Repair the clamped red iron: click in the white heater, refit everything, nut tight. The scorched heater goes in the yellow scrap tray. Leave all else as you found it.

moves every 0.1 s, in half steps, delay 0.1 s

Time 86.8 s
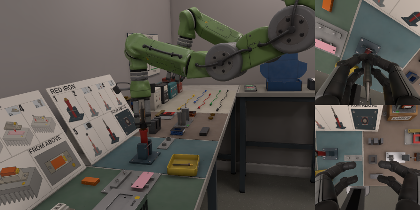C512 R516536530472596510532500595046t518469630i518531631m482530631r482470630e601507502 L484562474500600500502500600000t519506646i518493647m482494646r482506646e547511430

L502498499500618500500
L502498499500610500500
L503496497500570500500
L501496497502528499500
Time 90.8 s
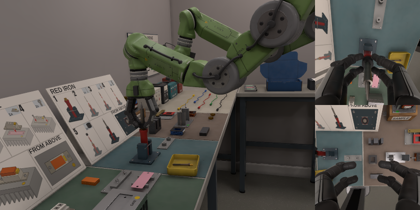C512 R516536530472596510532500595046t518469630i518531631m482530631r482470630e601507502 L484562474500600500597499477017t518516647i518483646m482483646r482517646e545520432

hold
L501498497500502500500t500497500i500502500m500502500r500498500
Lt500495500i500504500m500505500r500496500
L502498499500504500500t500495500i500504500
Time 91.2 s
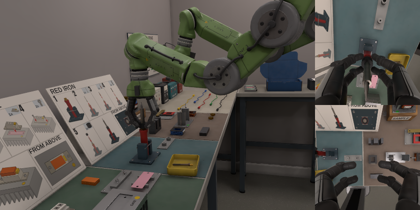C512 R516536530472596510532500595046t518469630i518531631m482530631r482470630e601507502 L485562474500600500598500479017t518516647i518483646m482484646r482517646e546521431

L502498499t500495500i500505500m500505500r500496500
L502498499500504500500t500495500i500505500m500505500r500496500
L501498497500508500500t500495500i500505500m500505500r500496500
L501498497500526500500t500499500i500505500m500505500r500496500
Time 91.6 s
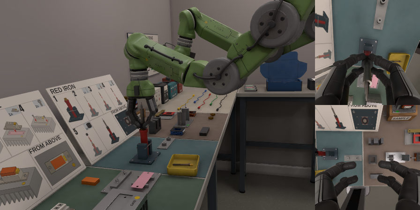C512 R516536530472596510532500595046t518469630i518531631m482530631r482470630e601507502 L484562475500600500597500477005t518510647i518488646m482489647r482512646e545520432

L501500497500548500500i500505500m500500499r500496500
L503500497500578500500t500501499i500505500r500496500
L504500499500600500500t500496498i500504498m500504498r500497498
L502498499500610500500t500493498i500508496m500510497r500493497
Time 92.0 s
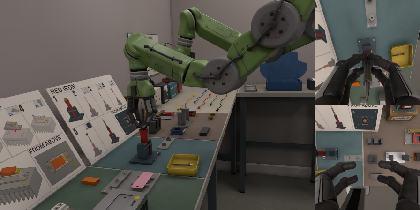C512 R516536530472596510532500595046t518469630i518531631m482530631r482470630e601507502 L484562474500600500585500447001t519509647i518492647m482491646r482509647e546520431

L501498497500612500500t500490496i500513493m500515494r500489494
L501498497500612500500t500491496r500488494
L504498499500612500500i500513494m500512495
L504498499500612500500r500489495
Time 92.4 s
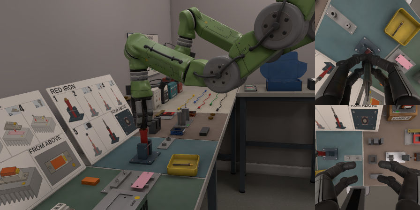C512 R516536530472596510532500595046t518469630i518531631m482530631r482470630e601507502 L484562475500600500512500401000t519505645i518493646m482495645r482507645e546519431

L503498497500612500500
L503498497500612500500
L503498497500612500500
L503498497500612500500
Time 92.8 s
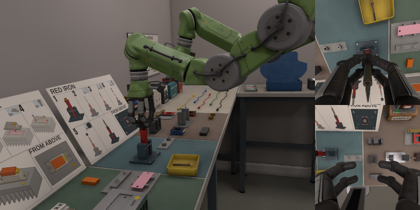C512 R516536530472596510532500595046t518469630i518531631m482530631r482470630e601507502 L484563475500600500445500417000t519503645i518494646m482499644r482505645e546518431

L503498497500614500500
L501498497500614500500
L501498497500612500500
L501498497500612500500
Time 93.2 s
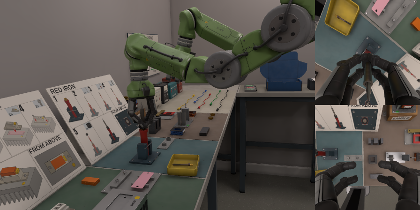C512 R516536530472596510532500595046t518469630i518531631m482530631r482470630e601507502 L485563475500600500402500482000t520503645i518495646m482499644r482506645e546516431

L501498497500612500500
L501496497501612502500
L501498497501612502500
L501498497500612500500
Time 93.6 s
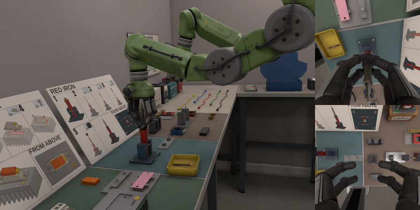C512 R516536530472596510532500595046t518469630i518531631m482530631r482470630e601507502 L485563474500600500418500558000t520503644i518495646m482499644r482506645e547514431

L501498497500612500500
L500496500500612500500
L502496499500614500500
L502498499500614500500
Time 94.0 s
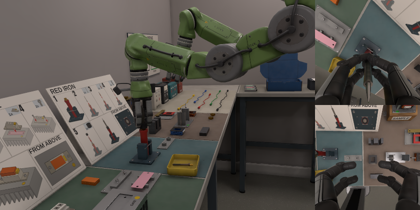C512 R516536530472596510532500595046t518469630i518531631m482530631r482470630e601507502 L485563474500600500485501599000t520503644i518495646m482500644r482506645e547512431

L502498499502612499500
L502498499502612499500
L502498499500604500500
L502498499501568502500
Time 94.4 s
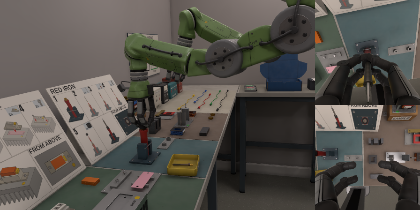C512 R516536530472596510532500595046t518469630i518531631m482530631r482470630e601507502 L484563474500600500561500579000t520502644i518495646m482499644r482506645e547509430

hold
Lt499496499i500509496m500505498r500492497
L504498499500500500500t499498500i500507497m500503499r500494498
Lt499497499
Lm500504498r500493497
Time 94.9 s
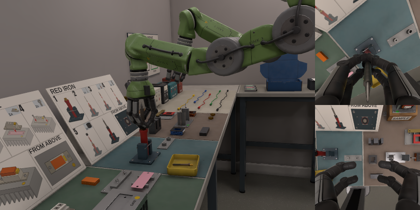C512 R516536530472596510532500595046t518469630i518531631m482530631r482470630e601507502 L484563474500600500582500558000t520503645i518495646m482499644r482506645e548508430

L502498499
L502498499500496500500t499501500i500504498m500500499r500497499
L502498499500490500500t499508501i500495500m500491501r500505500
L502498499500476500500t499513501i500490500m500485502r500510501
L502498499500456500500t499513501i500489500m500485502r500511501
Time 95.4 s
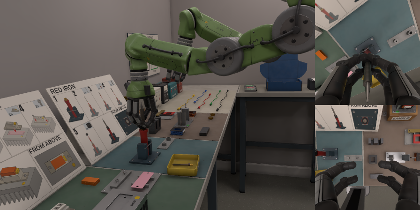C512 R516536530472596510532500595046t518469630i518531631m482530631r482470630e601507502 L484563474500600500579500562000t519506645i518493646m482496644r482507645e547508430

L502498499500428500500t499511501i500489501m500485503r500510502
L501498497500404500500t500504500i500494501m500492501r500505501
L501498497500392500500t500499500i500499500m500498500r500501500
L503498497500390500500t500498500i500501500m500502500r500499500
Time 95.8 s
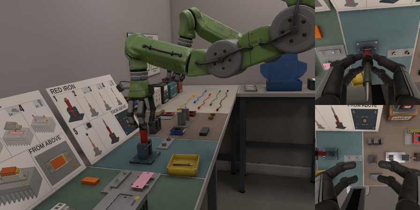C512 R516536530472596510532500595046t518469630i518531631m482530631r482470630e601507502 L484563474500600500525500597020t519518646i518482646m482481647r482518647e547510430

L502498499501390502500
L502500499500388500500
L502500499500388500500
L504500499500390500500
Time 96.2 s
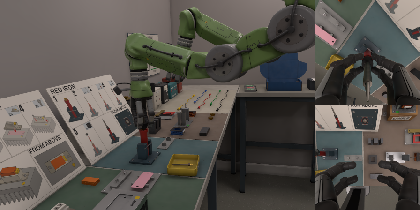C512 R516536530472596510532500595046t518469630i518531631m482530631r482470630e601507502 L484563474500600500457500590018t518517646i518483646m482483647r482517647e547512430

L502498499500390500500
L501498497500388500500
L501498497500388500500
L502498499500390500500
